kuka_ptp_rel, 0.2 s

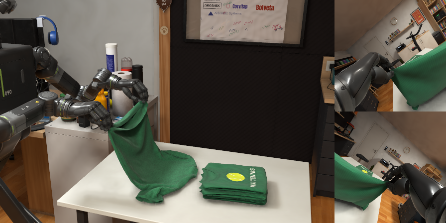R joints 68 39 -82 126 -6 -79 83, 512 -73 1062, 66 9 -74, 74 9 67, 0, tips 18 47 122, 27 56 126, 4 52 125, -12 49 122, -28 51 110. L joints 16 42 -13 128 15 -53 34, 514 241 1061, 66 -10 -74, -74 11 -67, 0, tips 17 -46 121, 23 -58 126, 4 -56 125, -12 -51 122, -28 -53 109. Torso joints 336. Base. Camera 1100 -1165 1531, -30 90 -32, 95 32 0

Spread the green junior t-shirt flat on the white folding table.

R: PTP_REL {A1 -0.82, A2 -0.33, A3 -0.43, A4 0.59, A5 -1.17, A6 -0.86, A7 0.27}
L: PTP_REL {A1 -1.84, A2 0.44, A3 0.85, A4 0.73, A5 -0.31, A6 0.78, A7 0.28}
